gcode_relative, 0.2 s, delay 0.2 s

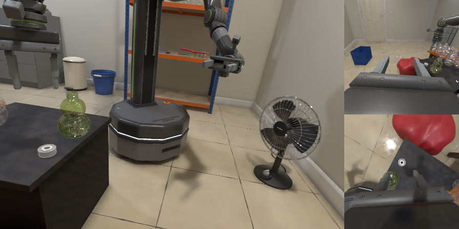R 441 -611 197, 8 -1 -100, -17 -99 0, 64. L 580 -136 269, 34 -94 -4, -94 -34 0, 68. Camera 985 -634 326, -72 60 -36, 60 79 11

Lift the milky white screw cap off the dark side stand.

T1 G91 G1 X0.1 Y0.3 Z-23.0 A0.0 B0.0 C0.0 S64.8
T2 G91 G1 X0.3 Y-0.1 Z-23.0
